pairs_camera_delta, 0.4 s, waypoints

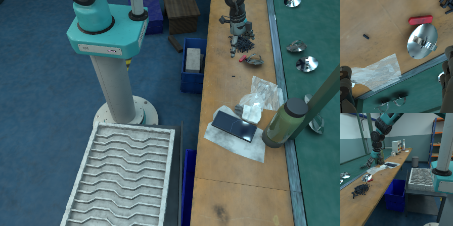R 301 -287 1036, 30 61 73, 64 -70 32, 106, tips 0 -64 122, 19 62 123, 0 62 123, -19 62 123. Camera 1585, 0 -55 -83

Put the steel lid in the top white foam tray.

position x=+42 y=-5 z=+41 rotation rx=-2.4 ry=-6.4 rz=-8.2
